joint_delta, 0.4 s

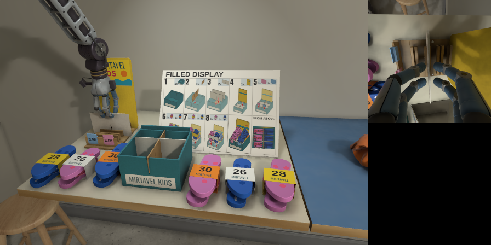R joints -29 50 96 3 28 -20, 753 308 111, 8 8 -99, 69 71 11, 14, tips 18 -14 146, 18 15 147, -18 15 146, -18 -15 147. Torso joints 525. Base. Camera 514 -662 475, 47 78 -41, 85 -53 -4

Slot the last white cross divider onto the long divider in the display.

R500508499501493499496t500503500i500497500m500498500r500503500 B500500500
